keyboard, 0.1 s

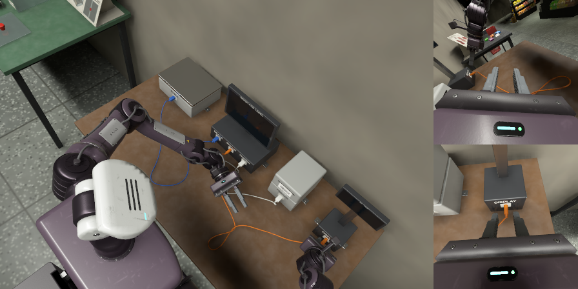R 466 1161 326, 52 71 48, 69 0 -73, 30. L 169 1129 446, 51 18 -84, -78 51 -37, 30. Base. Camera 2069, 6 85 53, 100 -8 0

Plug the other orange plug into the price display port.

R> a12 r8 s12
